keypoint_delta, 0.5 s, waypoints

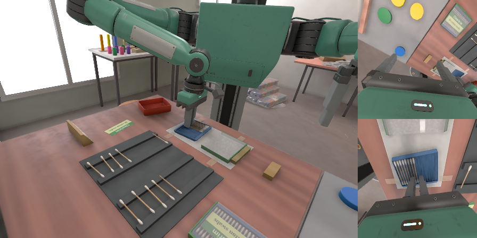R 54 329 570, -4 100 3, -60 -1 -80, 11. L 310 139 257, 0 100 0, -94 0 35, 110. Camera 351, 3 49 87, 100 -6 0

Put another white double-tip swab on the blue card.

R488482491502500499502501499 L500500500500500500500500500
